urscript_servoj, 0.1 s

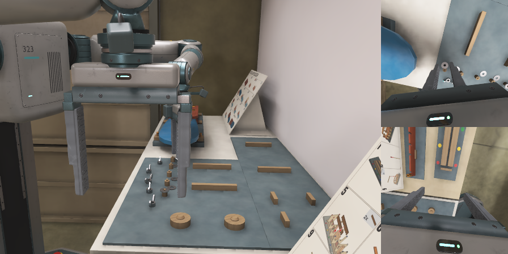R joints 101 55 -93 88 -84 96 -73, 642 -420 176, 0 0 -100, -96 -28 0, 128. L joints 91 36 -101 120 85 -81 123, 509 141 31, 0 0 -100, 64 -77 0, 33. Torso joints 640. Base. Camera 837 -777 360, -29 93 -24, 95 30 2
servoj([1.7607, 0.9629, -1.6245, 1.5317, -1.4708, 1.6712, -1.2787]) # right
rq_move(0) # right
servoj([1.5864, 0.6362, -1.7604, 2.0876, 1.4875, -1.4055, 2.1475]) # left
rq_move(188) # left
set_torso([0.640])
set_base([0.000, 0.000, 0.0000])

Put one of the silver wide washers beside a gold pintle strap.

servoj([1.7599, 0.9635, -1.6248, 1.5325, -1.4712, 1.6704, -1.2784]) # right
servoj([1.5641, 0.6327, -1.7738, 2.0804, 1.4616, -1.3926, 2.1610]) # left
set_base([0.000, 0.000, 0.0004])
